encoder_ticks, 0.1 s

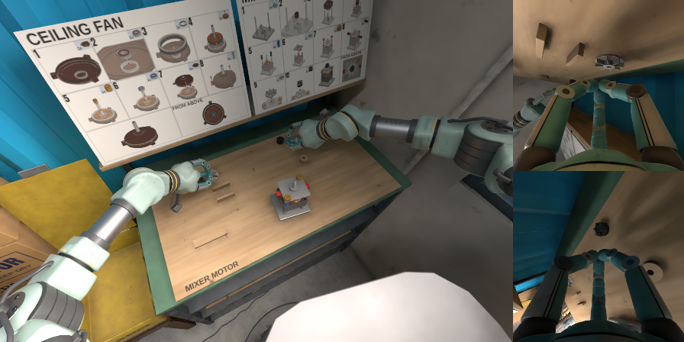R joints 72 27 -95 69 -116 34 17, 704 -96 77, 53 42 -73, -72 -23 -66, 1, tips 0 -9 147, 8 3 147, -7 4 147. L joints 53 45 -67 80 96 -41 -68, 638 204 70, 50 -55 -67, 30 83 -46, 0, tips 0 9 145, 6 -4 146, -8 -3 145. Torso joints 392. Base. Camera 186 145 683, 56 -13 -82, -24 -97 -1
2872,2358,967,2829,723,2436,2244,1,0,-9,147,8,3,147,-7,4,147,2647,2557,1284,2959,3139,1583,1276,0,0,9,145,6,-4,146,-8,-3,145,392,0,0,2048

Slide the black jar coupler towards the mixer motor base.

2857,2299,965,2783,456,2456,2453,11,0,8,135,-13,-11,129,14,-8,129,2658,2547,1257,2948,3047,1621,1298,0,0,7,145,4,-3,145,-6,-1,144,392,0,0,2048
